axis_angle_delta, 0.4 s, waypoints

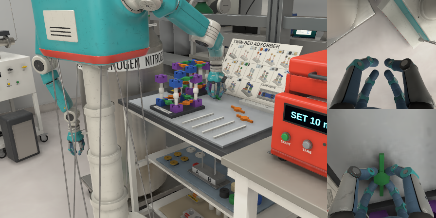R 549 -222 883, 0 0 -100, -21 98 0, 24, tips 0 -19 121, 19 0 122, 0 19 121, -19 0 122. L 82 341 592, 0 0 -100, 0 -100 0, 20, tips 0 17 123, 17 0 123, 0 -17 123, -17 0 123. Base. Camera -755 -1005 1361, 71 62 -34, 64 -76 -4

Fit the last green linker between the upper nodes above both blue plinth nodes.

right position: -0.2 0.2 4.4; rotation: 0.00 0.00 1.00 6.3; gripper: 0.9; thumb: 0.0 2.0 -1.2; index: -3.0 0.0 -2.0; middle: 0.0 -3.0 -2.0; ring: 3.0 0.0 -2.0
left position: 0.0 0.0 0.0; gripper: 2.0; thumb: 0.0 0.0 0.0; index: 0.0 0.0 0.0; middle: 0.0 0.0 0.0; ring: 0.0 0.0 0.0
base: 0.0 0.0 0.0
